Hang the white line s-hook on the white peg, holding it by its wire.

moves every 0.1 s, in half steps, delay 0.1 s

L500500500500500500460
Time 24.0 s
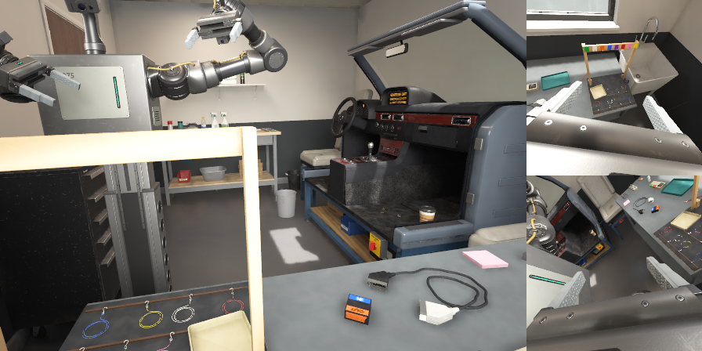C514 R368490448584550520499538408110e250458416 L468461442485556419403506522110e509454541

L507506496500500500460
L520518487500498500460
L536534477500496500460e511534484
L549548468500494500460e512542489
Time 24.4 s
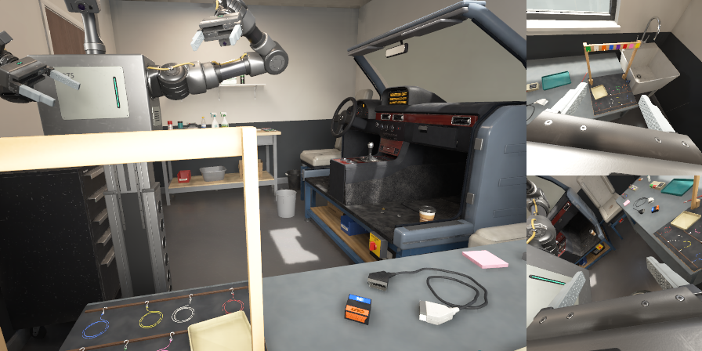C514 R368490448584550520499538408110e250458416 L472465440486556419402506521078e511459539

L554556466500494500467e506536500
L552564463502492501500e501516517
L551572463502492501500
L547578462500492500500
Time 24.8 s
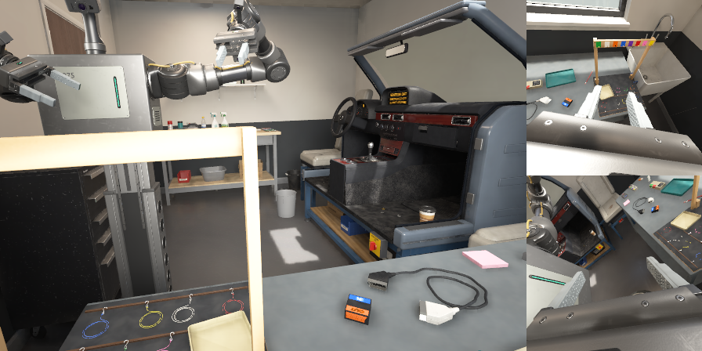C514 R368490448584550520499538408110e250458416 L483479432489557419401505516045e512464540

L545584461500492500500
L540588462499492502500
L534592462499492502500
L527594464500492500500
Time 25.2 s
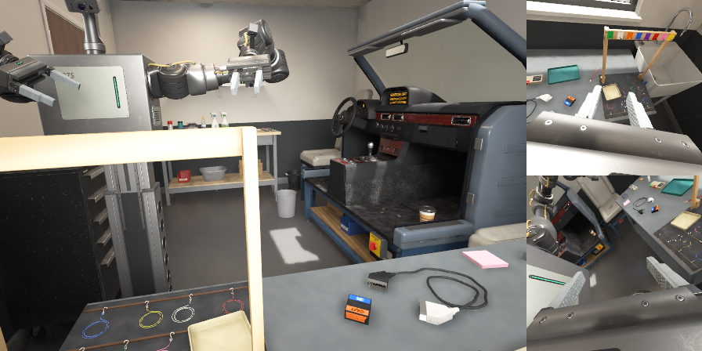C514 R368490448584550520499538408110e250458416 L492498423493557418401504511045e512466539

L518594466500492500500
L512596466500492500500
L508598467500492500500
L501602467499492502500
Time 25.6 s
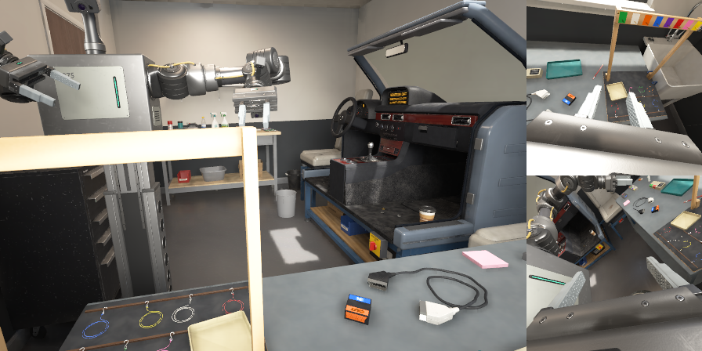C514 R368490448584550520499538408110e250458416 L495518416497557418400504506045e514471532

L496600470499492502500
L489598472500492500500
L483596474500492500500
L476596476499492502500
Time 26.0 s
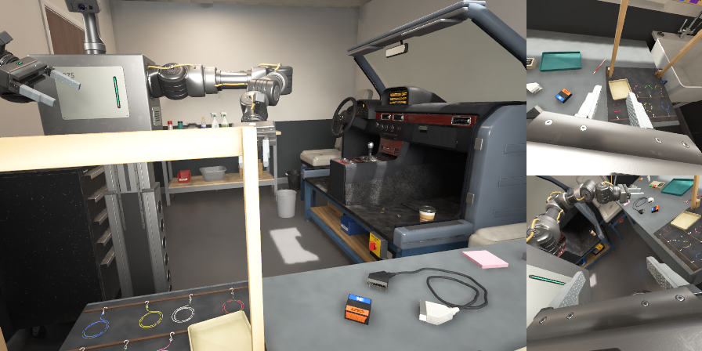C514 R368490448584550520499538408110e250458416 L493539409501558418400503500045e515482523

L471596477499492502500
L465594477500492500500
L458594479500492500500
L455590483500492500500
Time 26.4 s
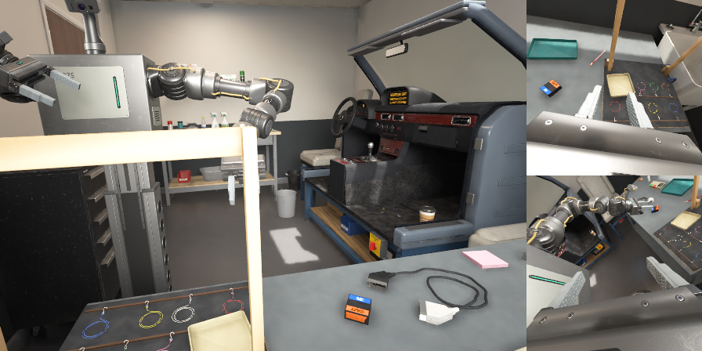C514 R368490448584550520499538408110e250458416 L486560404506558418400502495045e513497513

L450588485501492502500e477574458
L444586486501492502500e471576456
L441582487500492500500e466578461
L436580490500492500500
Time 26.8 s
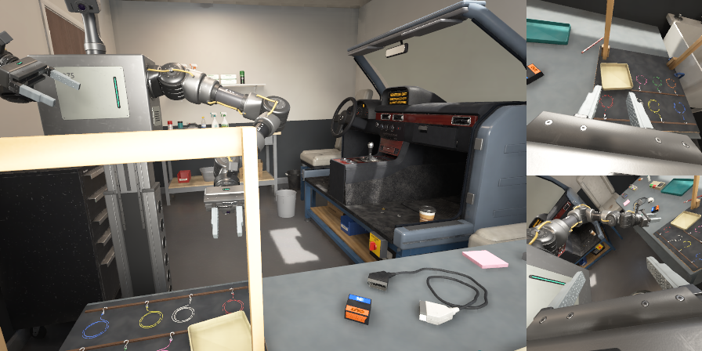C514 R368490448584550520499538408110e250458416 L474579401510558419401501489045e507513504

L434574491500492500500
L429574494500492500500
L430566496499492502500
L436554498499492502500
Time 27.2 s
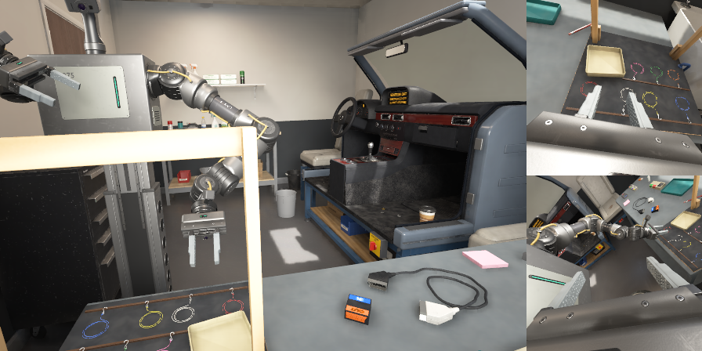C514 R368490448584550520499538408110e250458416 L460594399514559420401500483045e496531498

L446542499500494500500
L461532499500494500500
L475520501
L489508501
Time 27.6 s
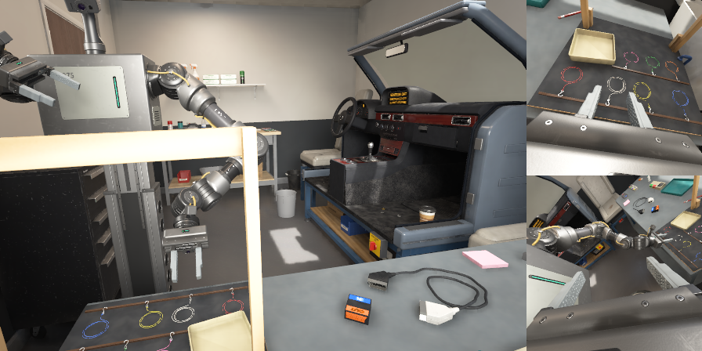C514 R368490448584550520499538408110e250458416 L451602399517559421402500479045e488540495

L496500499
hold
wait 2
L506514502500500500477
L510528503
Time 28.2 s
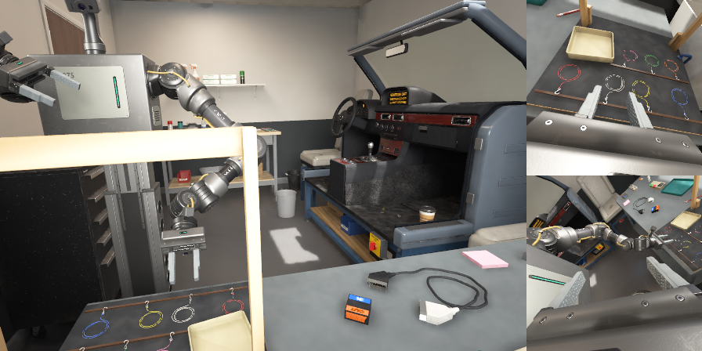C514 R368490448584550520499538408110e250458416 L450602399517559421402500479045e488540495

L512536501
L511534499
L506526500
L502518499
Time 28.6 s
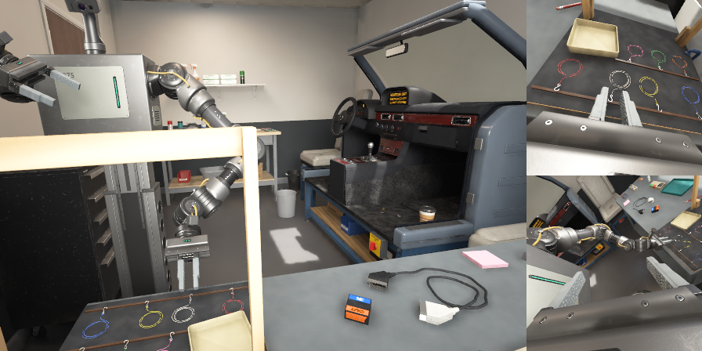C514 R368490448584550520499538408110e250458416 L453609399517559421402500479022e486542495

L501510498
L501506498
hold
hold
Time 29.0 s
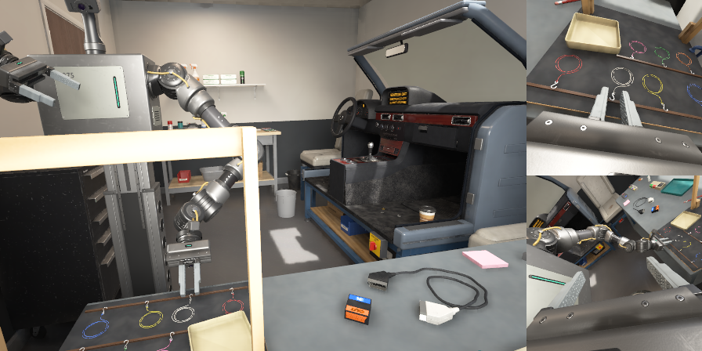C514 R368490448584550520499538408110e250458416 L453611398517559421402500479022e485543495

hold
L500500500502500501497
hold
hold
L500500500500500500497
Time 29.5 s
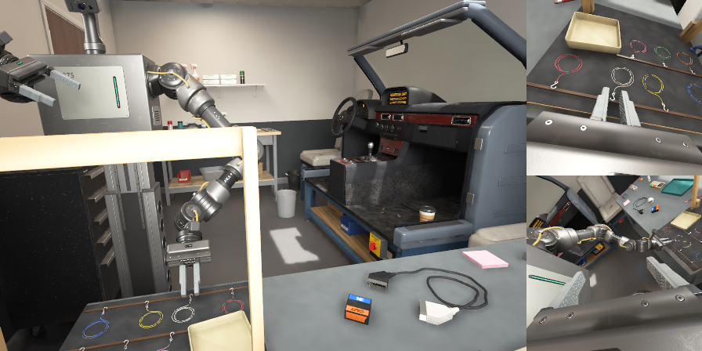C514 R368490448584550520499538408110e250458416 L453611398517559421402500479019e485542494

hold
L500500500500500500497
hold
L500500500500500500497
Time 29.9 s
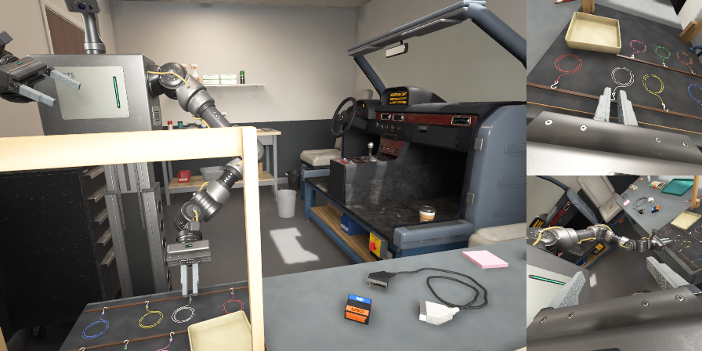C514 R368490448584550520499538408110e250458416 L453611398517559421402500479013e485542494

hold
L500500500500500500497
hold
hold
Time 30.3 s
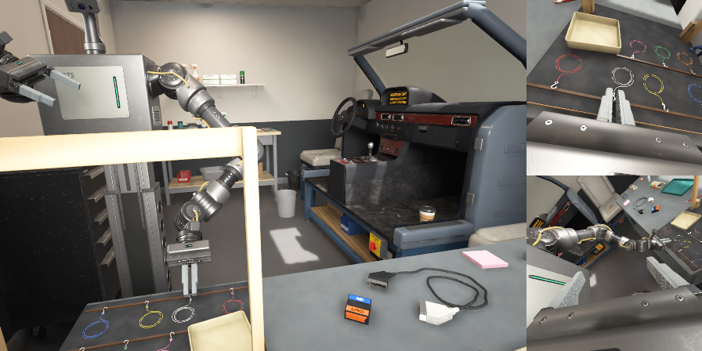C514 R368490448584550520499538408110e250458416 L453611398517559421402500479008e485542494

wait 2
L501486498498494508496
L503468497494486519500
L504450493492478529500
L505440491490474535508
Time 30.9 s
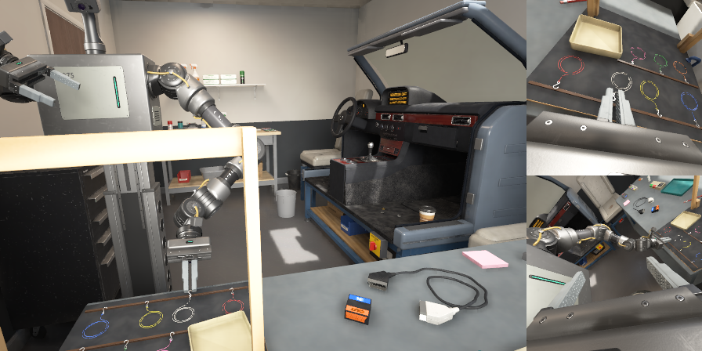C514 R368490448584550520499538408110e250458416 L453605398517559421405487471007e487541496

L507432492488470540500
L507426492487468544500e522482511
L505424489487468546500e521480508
L508422488486468548500
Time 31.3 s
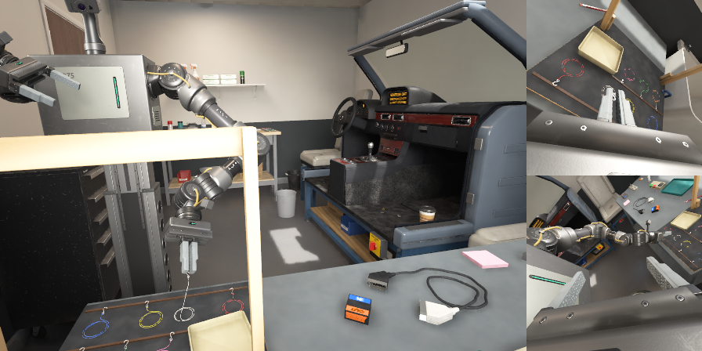C514 R368490448584550520499538408110e250458416 L455590396517556419423456453008e491538498

L507424490488466549500
L507424490488466549500
L506422487488468549500
L508424488490468549500
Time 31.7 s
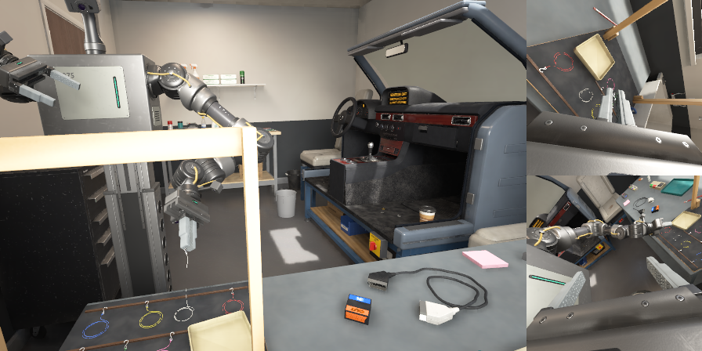C514 R368490448584550520499538408110e250458416 L456573393517555418458429444008e494535500

L508426486492468548500
L506428485492468548500
L506428485494468548500
L509430484496466549500
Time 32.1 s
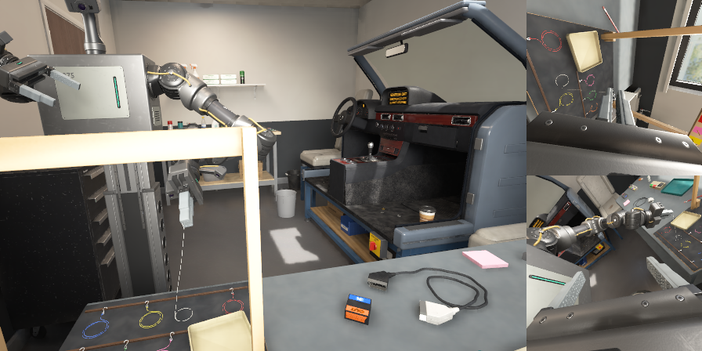C514 R368490448584550520499538408110e250458416 L458557390516555418499417444008e495532496

L509432482496466549500e490476426
L510434480498466549500e492460414
L512432479501466548500e503434411
L516434475501464546500e513408418
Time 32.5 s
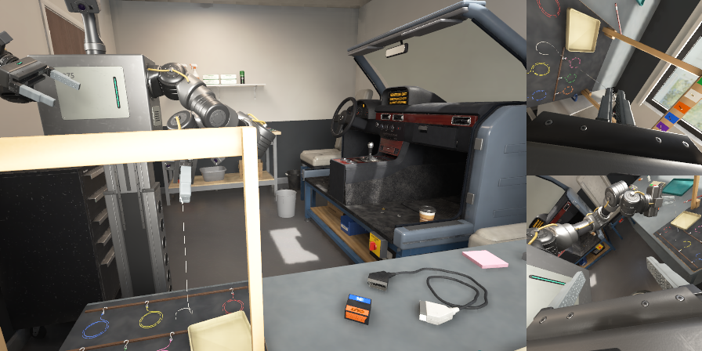C514 R368490448584550520499538408110e250458416 L460542386516558420541423452008e494524480

L516434473501464546500e519396435
L519436470501464546500e517398451
L522438467502462549500e512404460
L523442463503462547500e508412467
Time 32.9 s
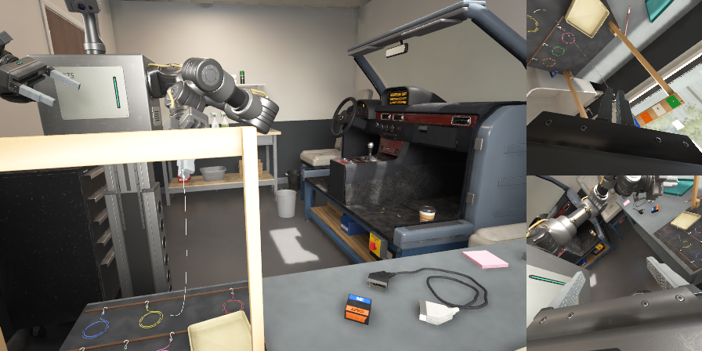C514 R368490448584550520499538408110e250458416 L464529380516564425576444468008e497503468

L527446458503462547500e500416471
L529452452504460545500e501422475
L534460449504460543500e493426475
L537466446503460540500e488430476
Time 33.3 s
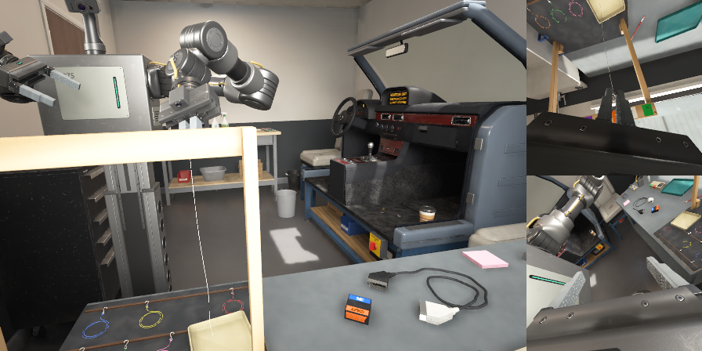C514 R368490448584550520499538408110e250458416 L471518370514571431596473492008e497486462

L534476449502462536500e488442476
Re500502500 L529486457504468530500e484454477
L523494465501476523500e486466483
L517496476501482517500
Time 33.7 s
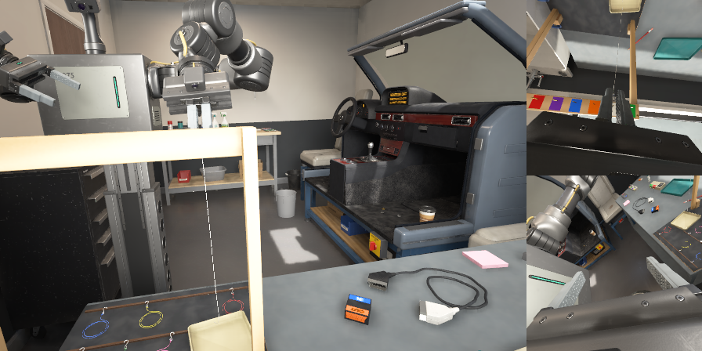C514 R368490448584550520499538408110e250458416 L477515360513576436599496516008e493475458

L510498486500490508500
hold
hold
hold
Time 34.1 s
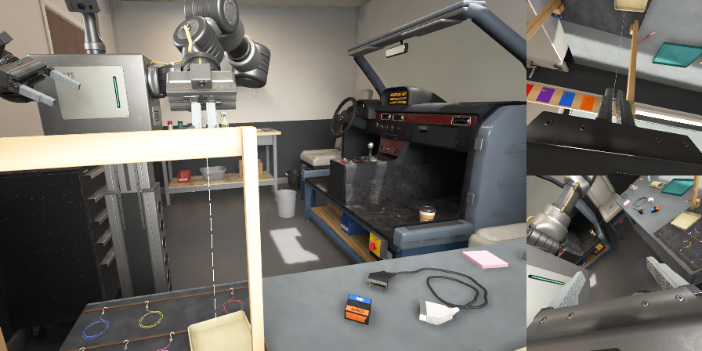C514 R368490448584550520499538408110e250458416 L479515359513576437598500520008e493474457

hold
hold
hold
hold
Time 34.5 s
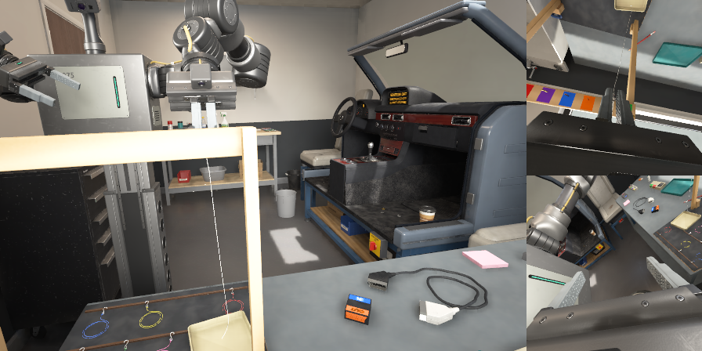C514 R368490448584550520499538408110e250458416 L479515359513576437598500520008e493474457

hold
hold
L500498492
L499498483
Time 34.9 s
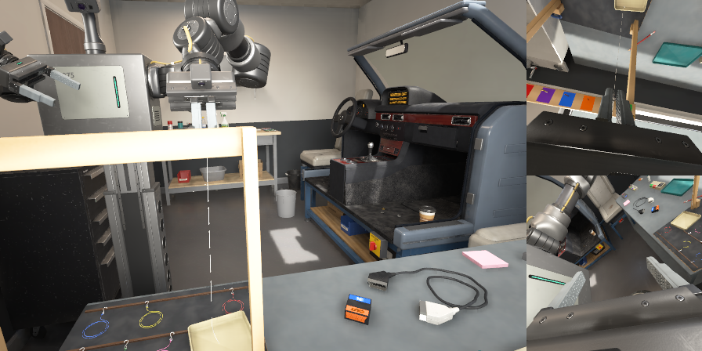C514 R368490448584550520499538408110e250458416 L479515358513576437598500520008e492474456

L499498477
L502500473
L503500476
L501500484
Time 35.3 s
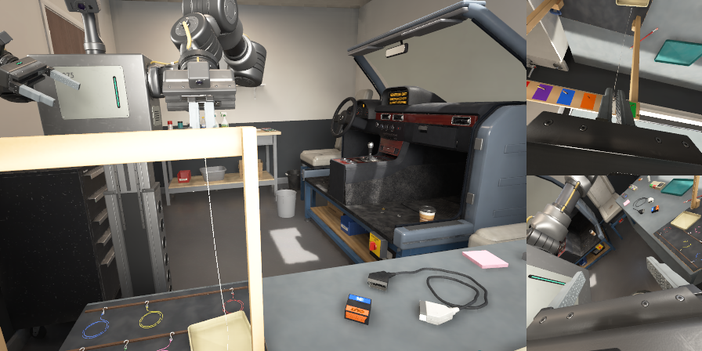C514 R368490448584550520499538408110e250458416 L479515353513577437598500520008e489474453

L502500492
hold
hold
hold
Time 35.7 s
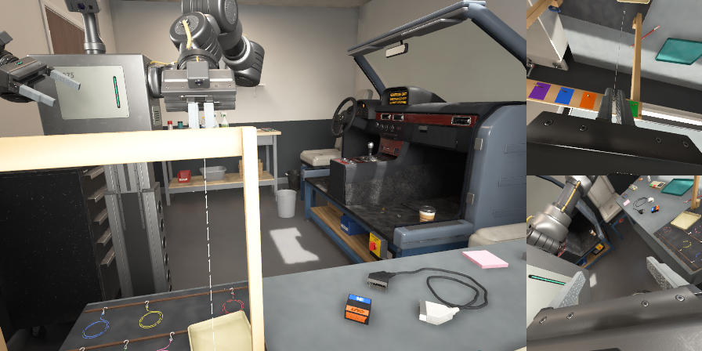C514 R368490448584550520499538408110e250458416 L479515352513576437598500520008e488474452

hold
hold
hold
hold
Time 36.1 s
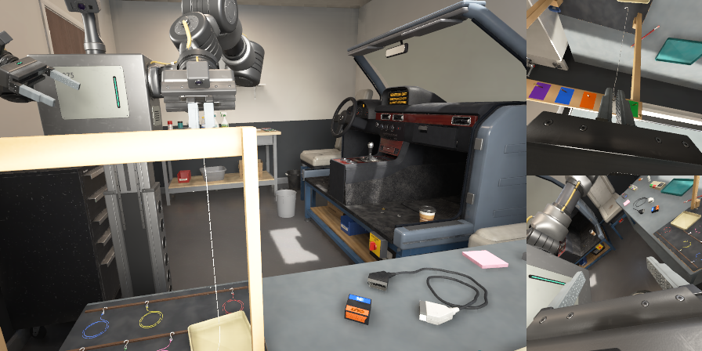C514 R368490448584550520499538408110e250458416 L479515352513576437598500520008e488474452

hold
hold
hold
hold
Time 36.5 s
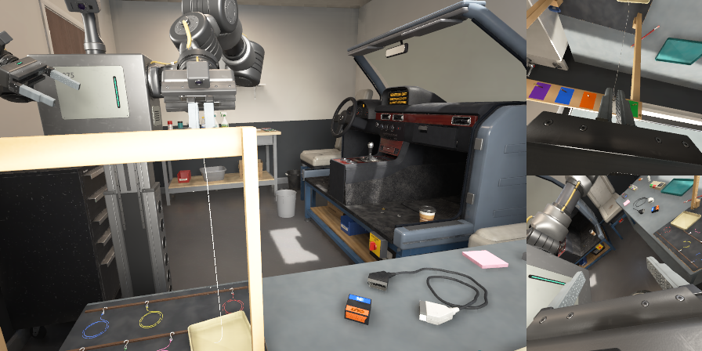C514 R368490448584550520499538408110e250458416 L479515352513576437598500520008e488474452

hold
hold
hold
hold
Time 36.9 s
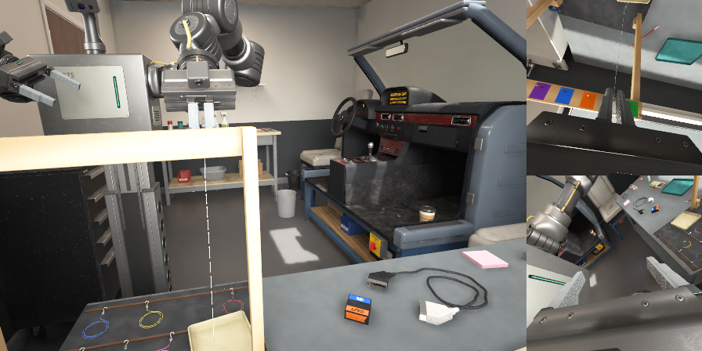C514 R368490448584550520499538408110e250458416 L479515352513576437598500520008e488474452

hold
hold
L501498498
L501498496
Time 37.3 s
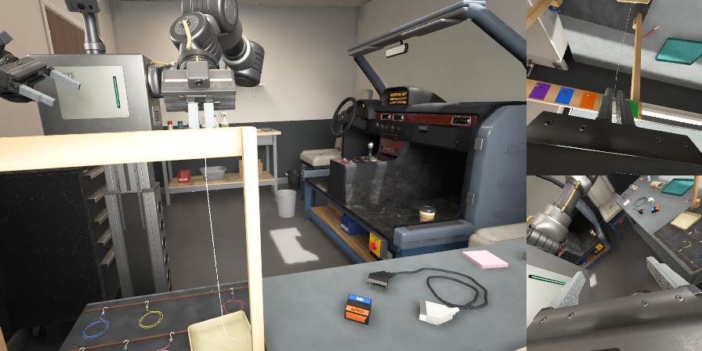C514 R368490448584550520499538408110e250458416 L479515352513576437598500520008e488474452

L500500492
L501502488
L502502486
L502500486
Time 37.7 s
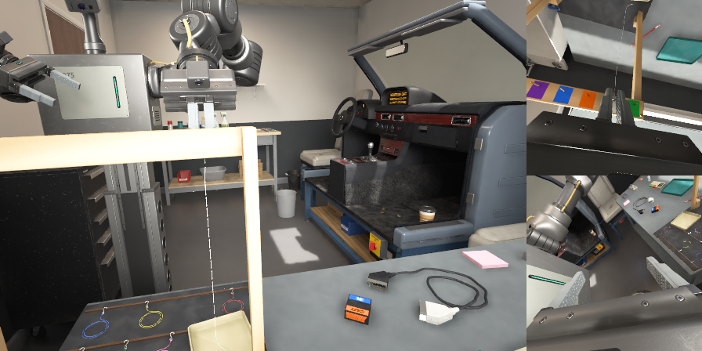C514 R368490448584550520499538408110e250458416 L480515349513576437598500520008e487474450

L501500490
L502502494
L501502496
L501502498
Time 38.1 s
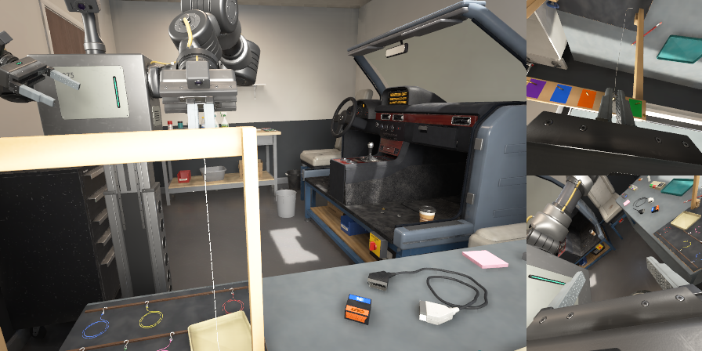C514 R368490448584550520499538408110e250458416 L480515347513576437598500520008e485473449

hold
hold
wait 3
L500500500500500500514
hold
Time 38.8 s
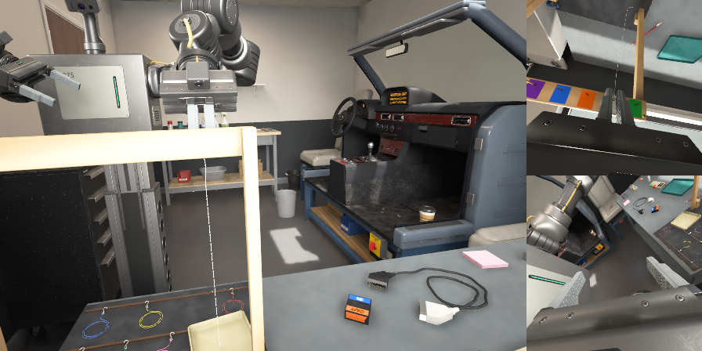C514 R368490448584550520499538408110e250458416 L480516347513576437598500520008e485474449

hold
hold
L498496508
L496492520
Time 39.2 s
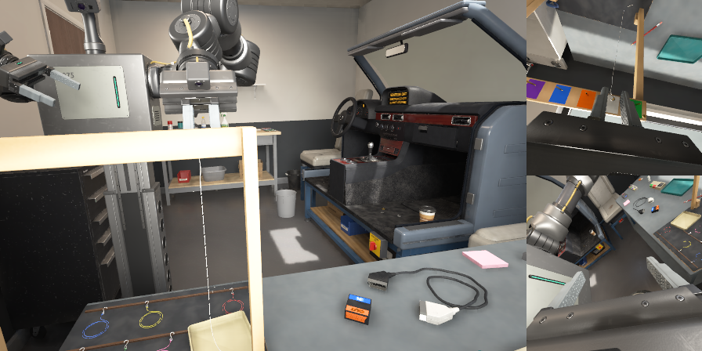C514 R368490448584550520499538408110e250458416 L480516348513576437598500520022e486474449

L494486534500500500538
L490480547
L489472557e531482536
L488466563e532462541
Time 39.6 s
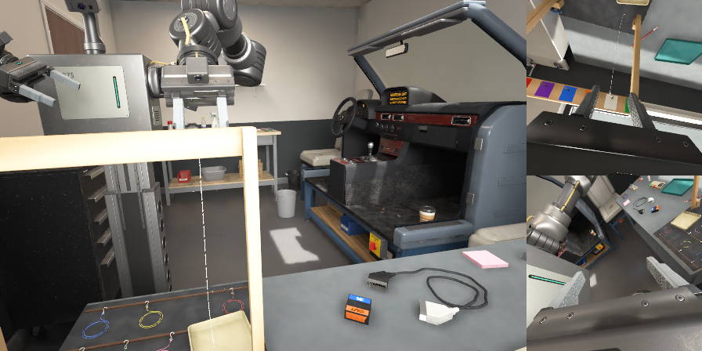C514 R368490448584550520499538408110e250458416 L478511357513576436598500520060e491472455

L487464565e529460538
L488468557e521462533
L491474545e515462527
L494482534e511476520
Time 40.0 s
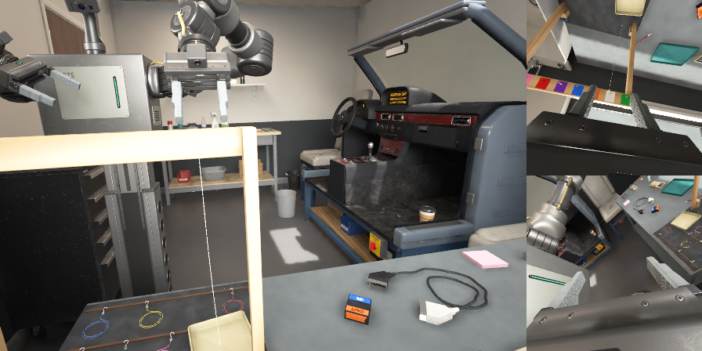C514 R368490448584550520499538408110e250459416 L476505369513576437598500520060e496464463

L496486522e507486512
Le501488504
hold
hold
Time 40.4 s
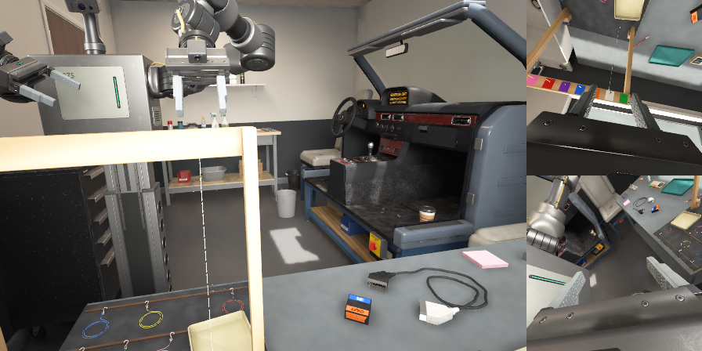C514 R368490448584550520499538408110e250458416 L475503372513576437598500520060e497462465

hold
hold
hold
hold
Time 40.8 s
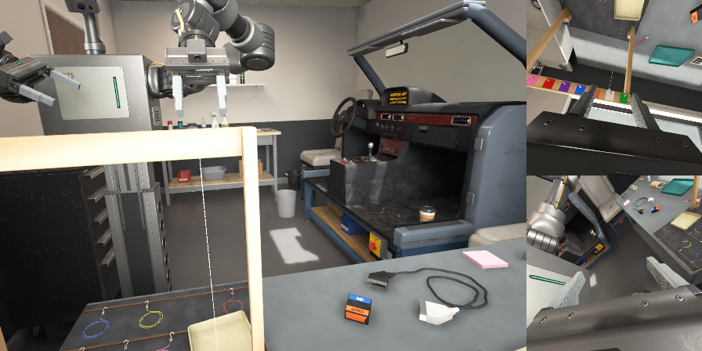C514 R368490448584550520499538408110e250458416 L475503372513576437598500520060e497462465

hold
hold
hold
hold
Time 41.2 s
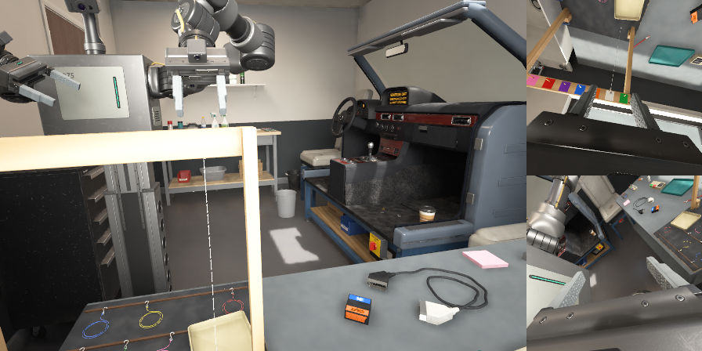C514 R368490448584550520499538408110e250458416 L475503372513576437598500520060e497462465

hold
hold
hold
hold
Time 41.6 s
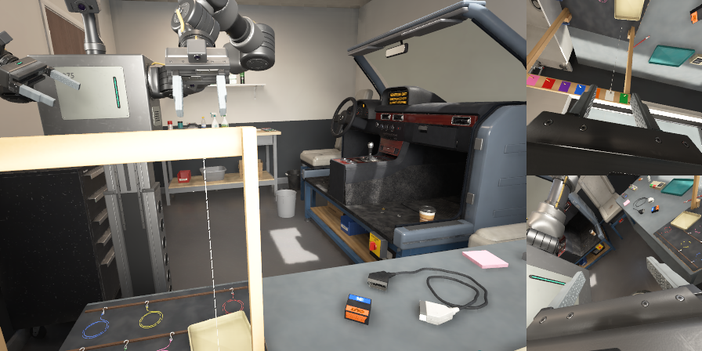C514 R368490448584550520499538408110e250458416 L475503372513576437598500520060e497462465

hold
hold
hold
hold
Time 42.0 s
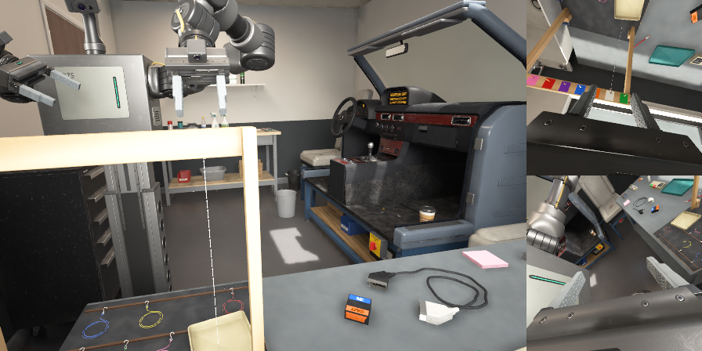C514 R368490448584550520499538408110e250458416 L475503372513576437598500520060e497462465

done
